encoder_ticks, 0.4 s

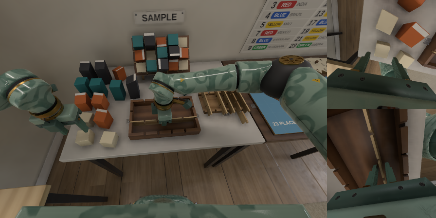R joints 92 11 -105 92 -126 88 -37, 455 -3 33, 0 0 -100, -100 -9 0, 21. L joints 90 74 -94 130 -131 98 -146, 378 316 100, 0 1 -100, 14 -99 -1, 62. Torso joints 264. Base. Camera 169 0 528, 57 0 -82, -1 -100 0
3090,2173,856,3093,614,3049,1626,21,3072,2893,979,3523,552,3160,392,62,264,0,0,2048

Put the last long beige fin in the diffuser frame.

3130,2204,874,3129,636,3081,1638,21,3072,2893,979,3523,552,3160,392,62,265,0,0,2048
